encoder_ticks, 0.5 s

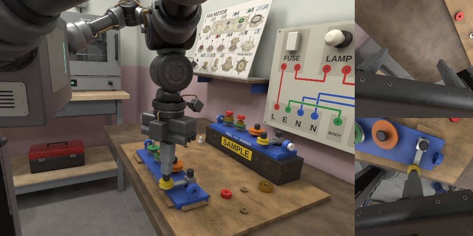R joints 112 43 -115 138 -72 4 -38, 383 -275 86, 0 0 -100, 64 -77 0, 0. L joints 124 28 -127 99 -66 27 117, 546 261 175, 0 0 -100, -64 -77 0, 110. Torso joints 718. Camera 271 -692 316, 29 92 -26, 96 -29 5
3325,2534,736,3616,1232,2090,1619,0,3463,2364,600,3173,1298,2353,3377,110,718

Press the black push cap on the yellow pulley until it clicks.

3316,2532,714,3607,1248,2069,1608,0,3461,2360,599,3166,1298,2356,3375,110,717
